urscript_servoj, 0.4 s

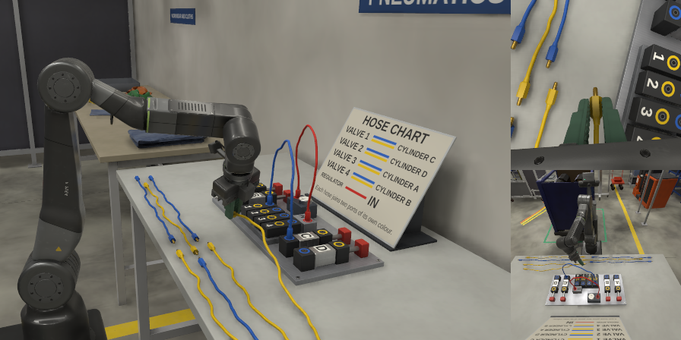R joints 12 17 80 26 85 52, 482 -47 91, 8 44 -90, 91 34 25, 14. Torso joints 282. Base. Camera 69 -1106 551, 39 87 -30, 92 -40 2
servoj([0.2054, 0.2885, 1.3879, 0.4604, 1.4855, 0.9124])
rq_move(223)
set_torso([0.282])
set_base([0.000, 0.000, 0.0000])

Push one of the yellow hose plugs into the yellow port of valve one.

servoj([0.0609, 0.1850, 1.4189, 0.3054, 1.3714, 0.8318])
rq_move(255)
set_base([0.000, 0.000, 0.0003])
